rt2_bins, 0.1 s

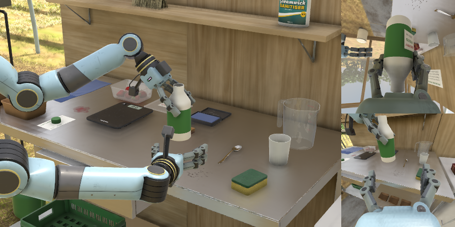R 662 81 182, 43 90 -9, 90 -43 0, 104. L 690 226 236, 57 -40 -71, 58 81 0, 63. Camera 457 -1163 791, 13 92 -37, 99 -15 -1

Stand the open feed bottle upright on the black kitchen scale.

0 128 128 128 128 128 128 0 123 149 126 128 129 143 115
